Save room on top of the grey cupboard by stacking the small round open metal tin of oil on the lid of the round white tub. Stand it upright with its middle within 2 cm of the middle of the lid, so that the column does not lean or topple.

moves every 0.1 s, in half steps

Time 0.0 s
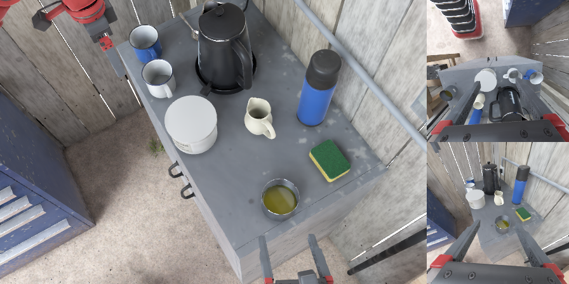C566 R521699287491556582599510505080e493683202 L435680377500600500450500587080e397618347

R499498498500500500465 L498498497
R500512503500504500500
R501534514499512498500
R503564528499524496500
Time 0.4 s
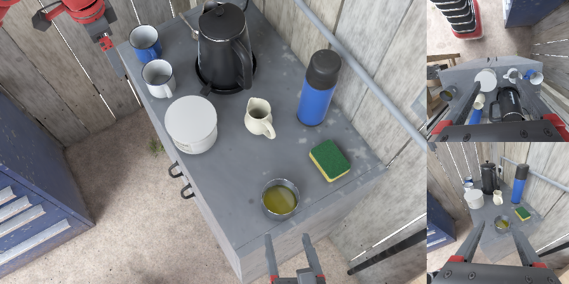C566 R521702288493556583600510501052e492684203 L435680377500600500450500587080e397618347

R507588540498534494500
R508600549499542491500
R509604550497546490500
R513602552497548490500
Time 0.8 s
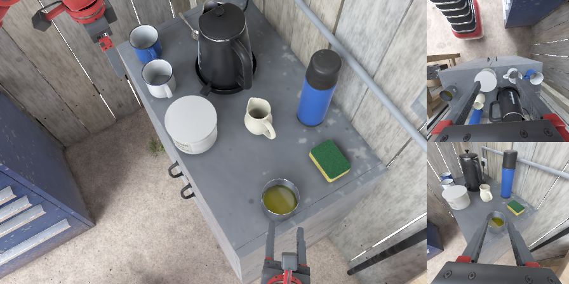C566 R523718296514558581598506479045e482694206 L435680377500600500450500587080e397618347

R519604553497550490500
R523594555499546491500
R525584551499538491500
R519558540500528493500
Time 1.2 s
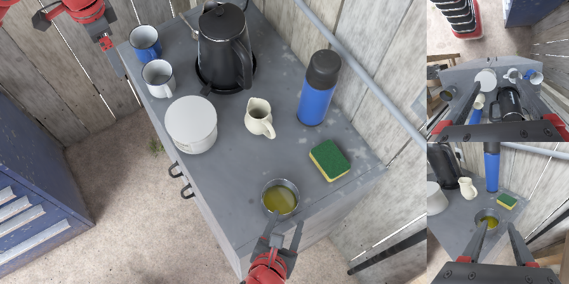C566 R527733305534558574590502457045e473702214 L435680377500600500450500587080e397618347

hold
hold
R500500500 L499496496
hold
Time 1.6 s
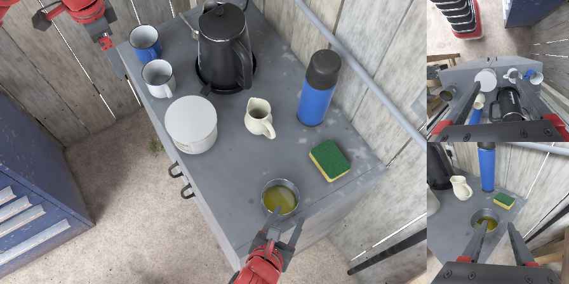C566 R528736307539557572588500452045e470704218 L435680377500600500450500587080e397618347

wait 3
R499496496
R501494494
hold
hold
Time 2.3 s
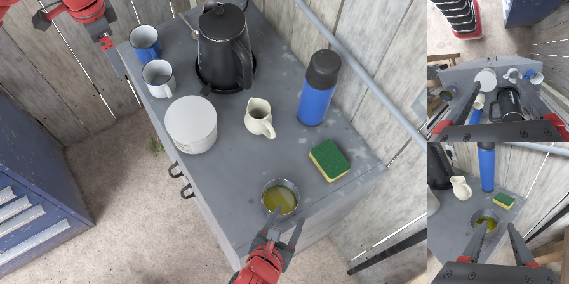C566 R528736307539557572588500452045e470704218 L435680377500600500450500587080e397618347

hold
R500498500
R506508508
R513518521
R520532535
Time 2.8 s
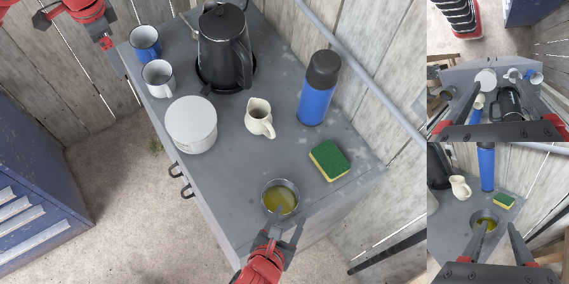C566 R529737308539557572588500452045e470704219 L435680377500600500450500587080e397618347

R525542544
R525548544
R523548538
R514538529
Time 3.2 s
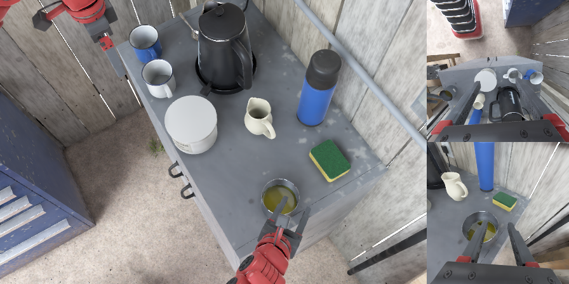C566 R532743314539557573588501453045e471704229 L436680377500600500450500587080e397618347

R510532517
R504520509
hold
hold
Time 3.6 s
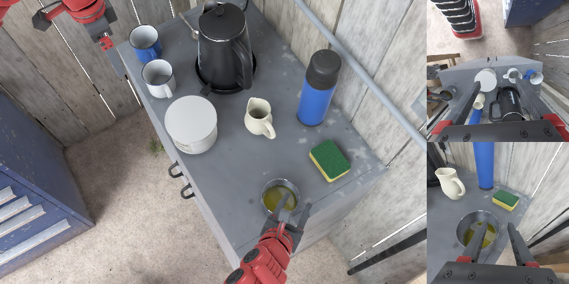C566 R534749318539557573588501453045e471704233 L435680377500600500450500587080e397618347

hold
hold
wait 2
R499498496500500500460
R499498496500500500460
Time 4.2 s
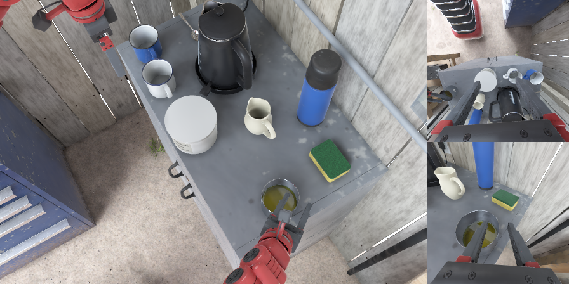C566 R534749318539557572588500452041e471704234 L435680377500600500450500587080e397618347

R499498496500500500460
R499496498500500500466
R499496498
hold
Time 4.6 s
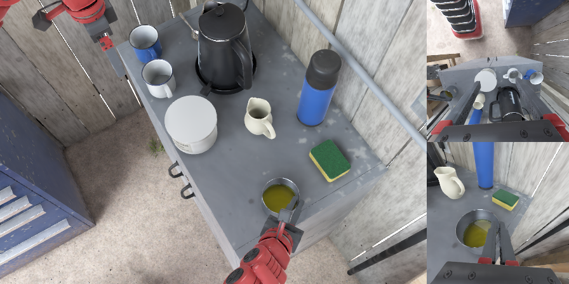C566 R534749318539557572588500452006e471704234 L436680377500600500450500587080e397618347

hold
hold
R498488497
R498472497
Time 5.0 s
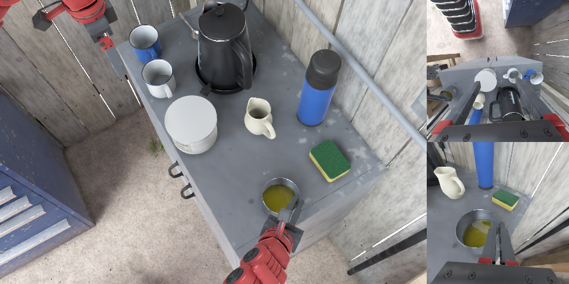C566 R534749318539557572588500453006e471704234 L436680377500600500450500587080e397618347

R497448500
R492424503
R485404511502498499500
R480394517502494499500 L498496497
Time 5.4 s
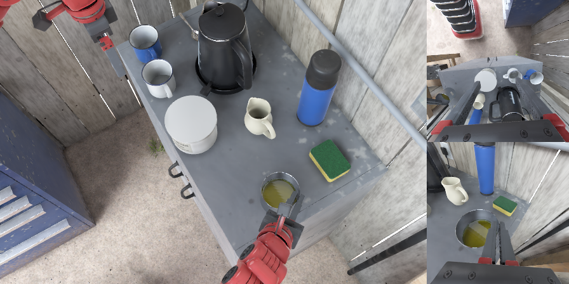C566 R533738319539557572588500453006e472701232 L436680377500600500450500587080e397618347

R470390530502492499500e514450512
R459398539501490502500e509448523 Le503496500
R454410546501490502500
R454432546501490502500
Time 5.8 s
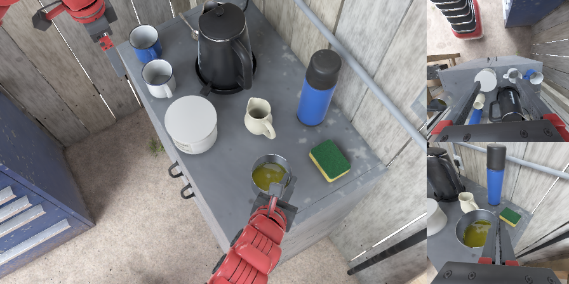C566 R527722325535557574590500457006e473694234 L435680377500600500450500587080e397618347

R464452536
hold
hold
hold
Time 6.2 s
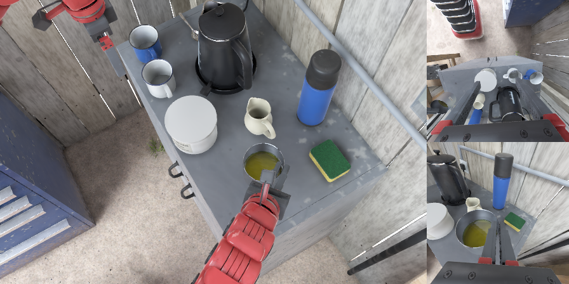C566 R524718329533557575591500459006e473691237 L436680377500600500450500587080e397618347

hold
hold
R481494514502496499500
R463494534502494499500
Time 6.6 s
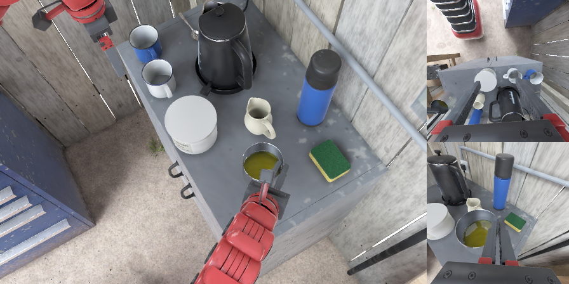C566 R522718330533557575592500460006e473691238 L436680377500600500450500587080e397618347

R438494560500488500500
R421494578500484500500
R406492591501480502500
R397492600501476502500
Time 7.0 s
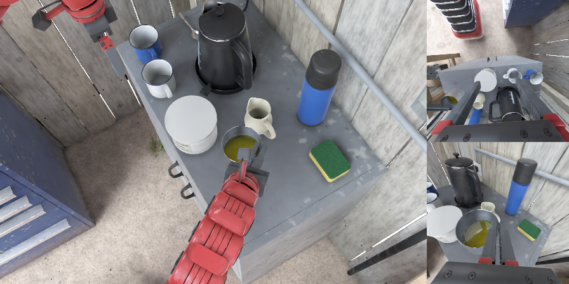C566 R510718343526557578595500468006e468690246 L435680377500600500450500587080e397618347

R395490604501474502500
R392492603500474500500
R392492603500474500500
R391494602500476500500
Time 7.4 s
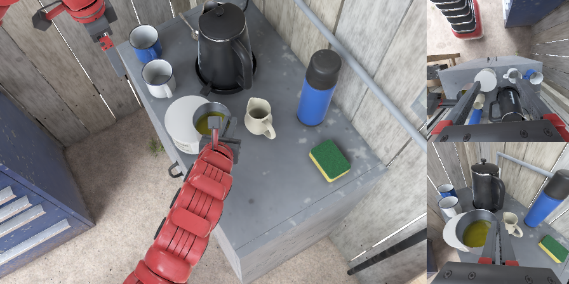C566 R493717360515557581598500482006e461687259 L435680377500600500450500587080e397618347

R403504591500480500500
R415518577500484500500
R443528551
R466540525
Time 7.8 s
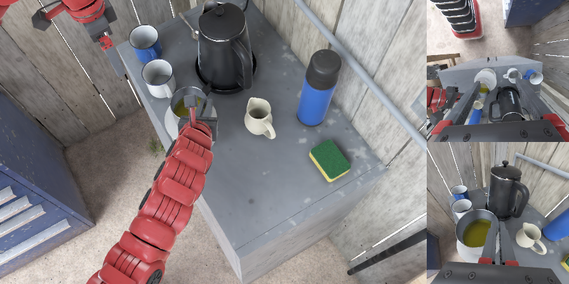C566 R481720372508558581600500491006e454683270 L435680377500600500450500587080e397618347

R487532509
R496530498
R499518496
hold
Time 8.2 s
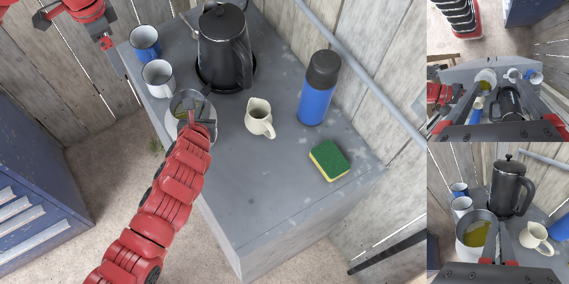C566 R480726373507557582600500491006e453684272 L436680377500600500450500587080e397618347

hold
hold
hold
R499500496500500500534
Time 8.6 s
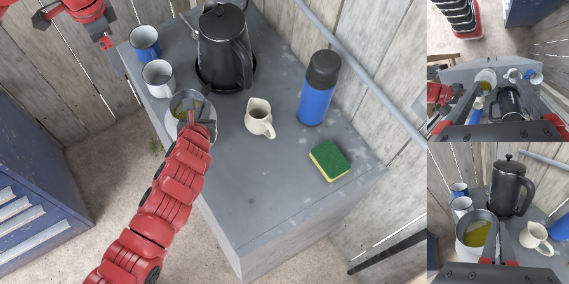C566 R479726373508557582600500491006e453684272 L435680377500600500450500587080e397618347

hold
hold
hold
hold
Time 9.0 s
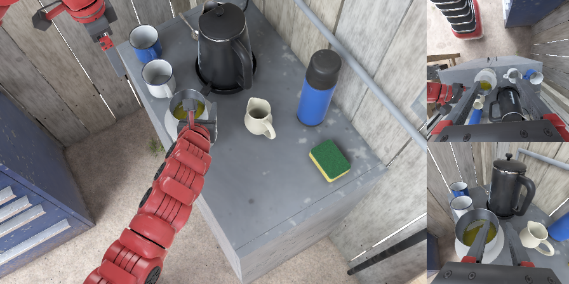C566 R480726373508557582600499491036e453684272 L435680377500600500450500587080e397618347

hold
R499494496
R498476484
R496456468501500502500
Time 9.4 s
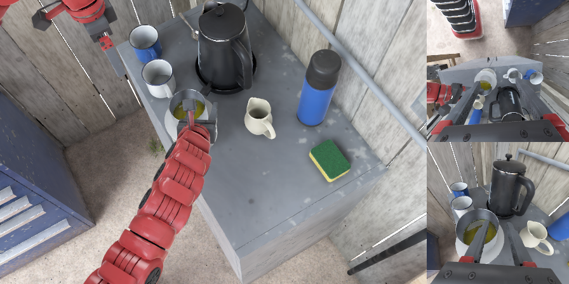C566 R479725372508557582600500491040e453685271 L435680377500600500450500587080e397618347

R495430442
R491416420
R487412398e531508413 Le503498500
R486414389e539500405
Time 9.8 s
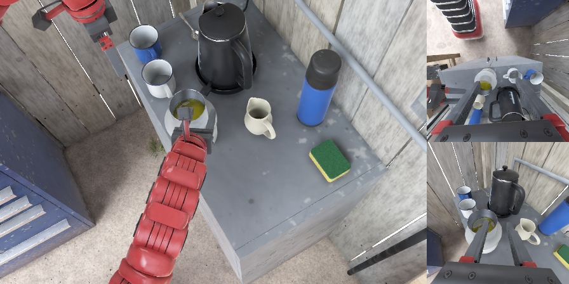C566 R479712360508557582599500490040e455688261 L435680377500600500450500587080e397617347

R484430393
R483446409
R488466439
R494482468
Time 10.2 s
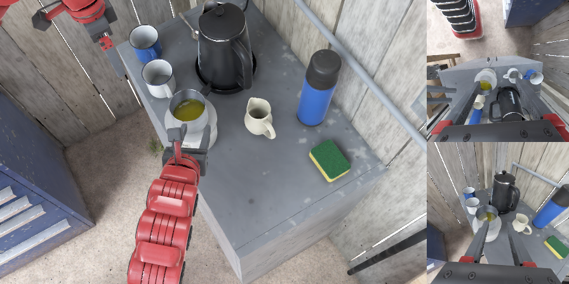C566 R477704347508557582600500490040e461688248 L435680377500600500450500587080e397617347

R497494485
R498494494
hold
hold
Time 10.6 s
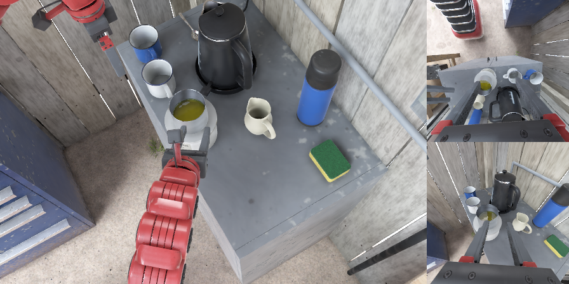C566 R477704346507557582600500491040e461688246 L435680377500600500450500587080e397617347

hold
hold
hold
R499496496
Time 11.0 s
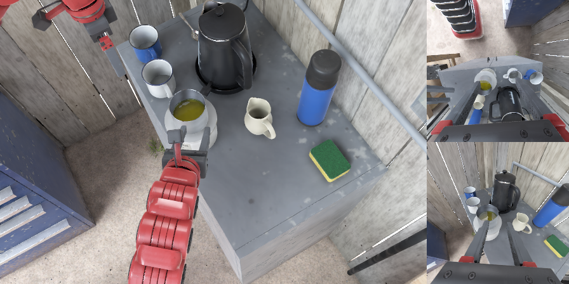C566 R477704346507557582600500491040e461688247 L435680377500600500450500587080e397617347

hold
R499496496
hold
hold
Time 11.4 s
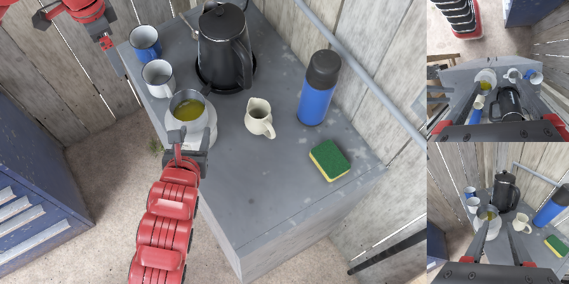C566 R477704346507557582600500491040e461687246 L435680377500600500450500587080e397617347

hold
hold
hold
hold
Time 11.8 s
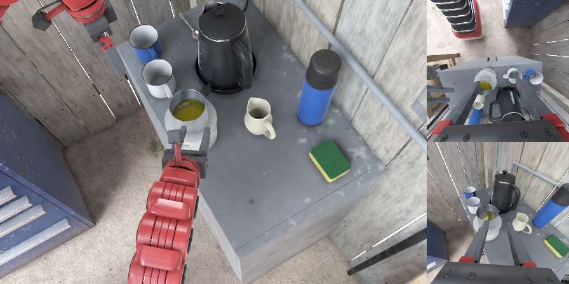C566 R477704346507557582600500491040e461687246 L435680377500600500450500587080e397617347

hold
hold
hold
hold
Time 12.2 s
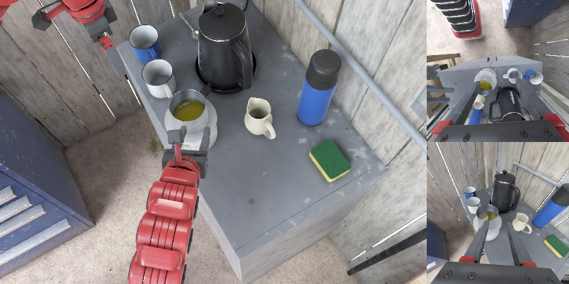C566 R477704346507557582600500491040e461687246 L435680377500600500450500587080e397617347

hold
hold
hold
hold
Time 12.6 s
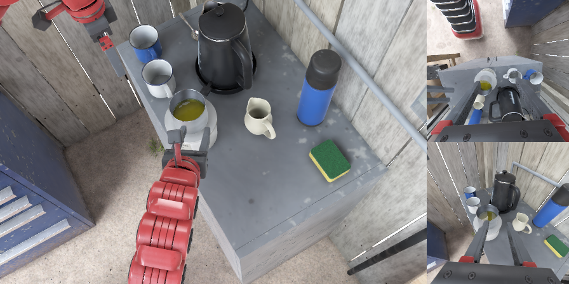C566 R477704346507557582600500491040e461687246 L435680377500600500450500587080e397617347

done
